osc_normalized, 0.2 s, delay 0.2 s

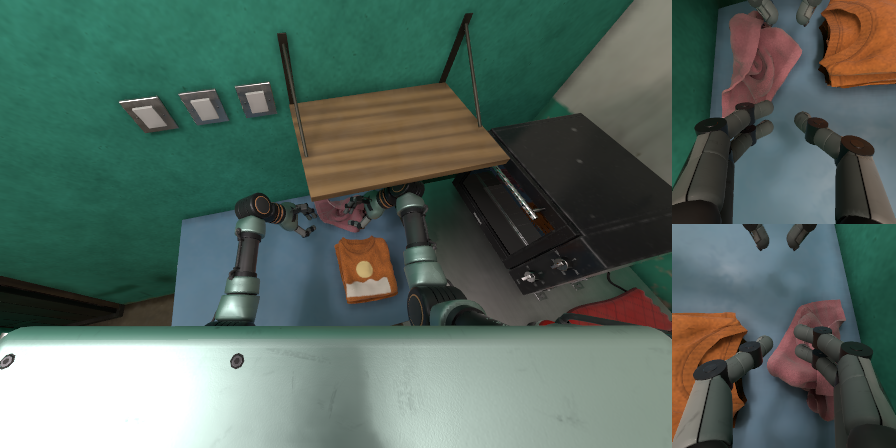R 542 -49 126, 10 61 -79, 96 15 24, 22, tips 0 -20 146, 12 18 147, -12 19 147. L 519 86 125, 28 -55 -78, -96 -15 -24, 21, tips 0 20 145, 12 -19 147, -12 -19 147. Base. Head 0 60. Camera 125 4 805, 49 0 -87, 0 -100 0

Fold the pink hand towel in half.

[-0.008, -0.006, 0.004, 0.000, 0.000, 0.000, 0.65, 0.000, 0.000, 0.000, 0.000, 0.000, 0.000, 0.000, 0.000, 0.000, -0.008, -0.006, 0.005, 0.000, 0.000, 0.000, 0.67, 0.000, 0.000, 0.000, 0.000, 0.000, 0.000, 0.000, 0.000, 0.000, 0.006, 0.006, 0.001, 0.000, 0.000]
